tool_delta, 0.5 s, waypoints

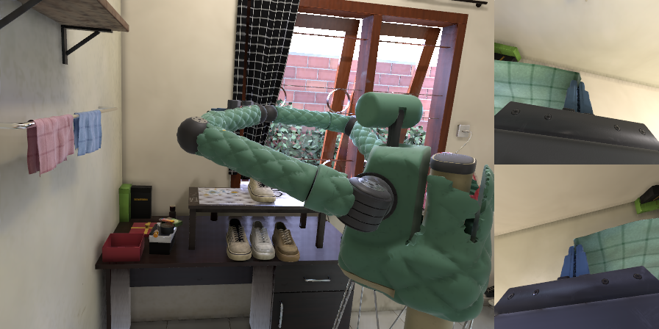R -87 66 1785, -95 -1 31, -1 100 0, 2. L -148 66 1603, -95 0 32, 0 -100 0, 2. Base. Camera 1457, 1 19 98, 100 -6 0

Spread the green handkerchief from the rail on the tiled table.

R500500500500500500498 L501500500500500500498 B511509382
